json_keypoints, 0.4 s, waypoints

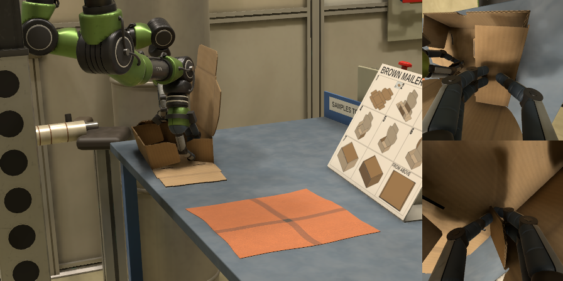R 365 9 24, 32 15 -94, 64 70 33, 0, tips 0 -7 144, 12 8 146, -12 7 146. L 349 182 108, -5 -38 -92, 11 92 -38, 12, tips 0 14 145, 12 -15 146, -12 -14 147. Base. Camera -243 -1759 536, 34 91 -25, 93 -36 -4
{"right": {"points": [326.4, -9.6, 136.7, 358.3, 1.7, 21.2, 371.1, 15.6, 27.8], "thumb": [0.0, -7.2, 144.2], "index": [11.5, 7.8, 145.9], "middle": [-11.5, 6.5, 146.3]}, "left": {"points": [354.1, 227.9, 219.1, 350.2, 196.6, 102.3, 346.8, 167.6, 114.4], "thumb": [0.0, 14.1, 145.0], "index": [11.5, -14.8, 146.2], "middle": [-11.5, -14.3, 146.9]}, "base": [0.0, 0.0, 0.000]}

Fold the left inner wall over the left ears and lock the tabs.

{"right": {"points": [327.6, -9.3, 137.4, 359.1, 2.0, 21.7, 371.9, 15.9, 28.3], "thumb": [0.0, 2.6, 140.8], "index": [11.5, -8.1, 137.9], "middle": [-11.5, -11.6, 136.3]}, "left": {"points": [350.9, 198.6, 229.5, 352.0, 208.2, 107.4, 346.3, 160.7, 113.2], "thumb": [0.0, 25.2, 146.3], "index": [11.5, -19.9, 146.7], "middle": [-11.5, -20.3, 146.8]}, "base": [0.3, -0.3, 0.000]}
